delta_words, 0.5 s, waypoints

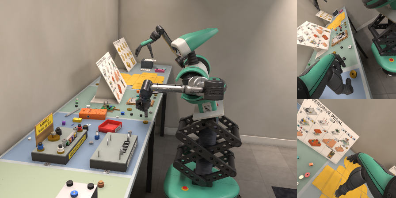R -10 413 2194, 0 100 0, -100 0 5, 96, tips 15 -12 123, 21 106 124, 4 106 125, -13 107 122, -28 104 102. L 12 617 1512, 0 100 0, 13 0 -99, 24, tips 16 -19 108, 17 -72 107, 6 -43 73, -10 -40 66, -21 -39 59. Base. Camera 663, 2 33 95, 100 -5 0

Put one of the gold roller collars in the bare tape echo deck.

R right 0t500500500i500500500m500500500r500500500l500500500 L down 5 tipaway 0 open 1t500500499i500497500m500500501r500500500l500500500 B500500500
